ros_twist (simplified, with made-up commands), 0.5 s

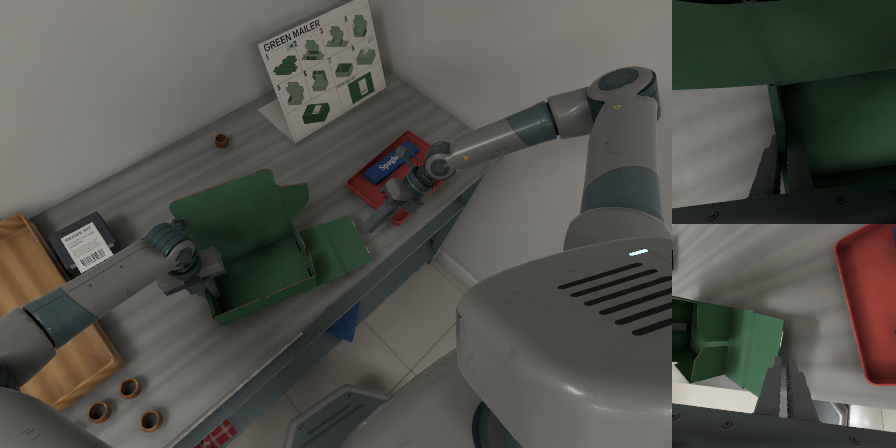R 501 -267 68, 12 53 -84, -12 -83 -55, 9. L 557 152 32, -1 -11 -99, -16 -98 11, 9. Base. Camera 127 155 961, 41 -34 -85, -54 -84 7

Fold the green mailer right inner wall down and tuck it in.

right_twist: {linear: {x: 0.011, y: 0.062, z: -0.014}, angular: {x: 0.06, y: 0.01, z: 0.01}}
right_gripper: {position: 0.009}
left_twist: {linear: {x: 0.000, y: 0.000, z: -0.001}, angular: {x: 0.04, y: -0.01, z: -0.01}}
left_gripper: {position: 0.001}
cmd_vel: {linear: {x: 0.000, y: 0.000}, angular: {z: 0.000}}
